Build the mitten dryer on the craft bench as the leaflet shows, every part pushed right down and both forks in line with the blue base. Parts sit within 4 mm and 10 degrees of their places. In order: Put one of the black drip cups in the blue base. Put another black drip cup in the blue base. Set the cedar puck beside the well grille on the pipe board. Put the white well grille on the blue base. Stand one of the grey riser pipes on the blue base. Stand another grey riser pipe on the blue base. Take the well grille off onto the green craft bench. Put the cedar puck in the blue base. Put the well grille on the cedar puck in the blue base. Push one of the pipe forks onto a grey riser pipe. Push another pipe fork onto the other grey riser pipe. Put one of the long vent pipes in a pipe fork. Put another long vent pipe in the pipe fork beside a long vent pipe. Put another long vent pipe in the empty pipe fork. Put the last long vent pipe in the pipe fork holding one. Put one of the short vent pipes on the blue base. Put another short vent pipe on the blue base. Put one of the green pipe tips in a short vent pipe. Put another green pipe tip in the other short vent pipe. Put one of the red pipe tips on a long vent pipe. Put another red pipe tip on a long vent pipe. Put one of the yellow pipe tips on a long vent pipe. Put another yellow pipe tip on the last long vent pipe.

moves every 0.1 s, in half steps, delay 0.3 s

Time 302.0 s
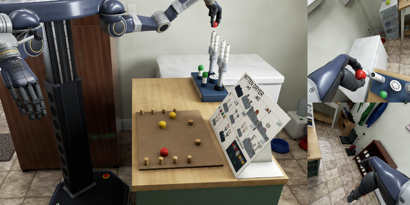C529 R416597421500600500569500428096t515488623i521606624m504606625r487607622l472604602e341597453 L594590665499600499434498425027t515476624i524435626m506434625r490457556l478458551e512579636

L502520513
L499516504
L496508502
L497502500
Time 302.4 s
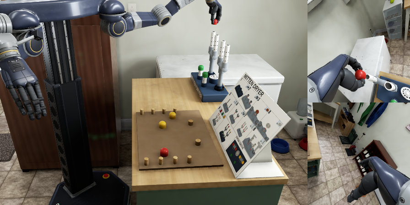C529 R416597421500600500569500428096t515488623i521606624m504606625r487607622l472604602e341597453 L596592675499600499435499424027t515476624i524435626m506434625r490457556l478458551e512577636

hold
hold
hold
hold
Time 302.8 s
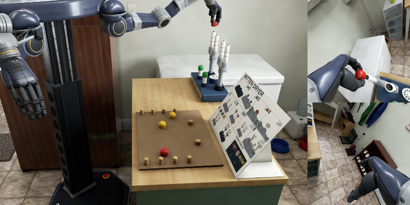C529 R416597421500600500569500428096t515488623i521606624m504606625r487607622l472604602e341597453 L597594675499600500435499424027t515476624i524435626m506434625r490457556l478458551e512578636

hold
L494496497
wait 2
L496498502
hold
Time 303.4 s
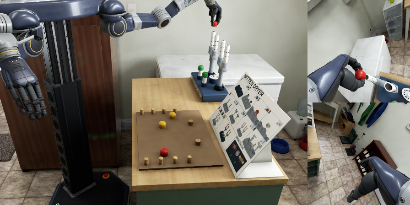C529 R416597421500600500569500428096t515488623i521606624m504606625r487607622l472604602e341597453 L596594675499600500435499424027t515476624i524435626m506434625r490457556l478458551e512579636

L497500500e497496503
L497512500
L497526500
L499534501
L499532501
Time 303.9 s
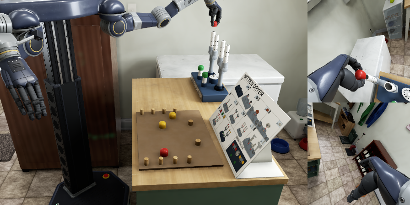C529 R416597421500600500569500428096t515488623i521606624m504606625r487607622l472604602e341597454 L596595675499600500435500424027t515476624i524435626m506434625r490457556l478458551e511579637

L497528500
L497522500
L496520502498500496500
L494520500498500493500
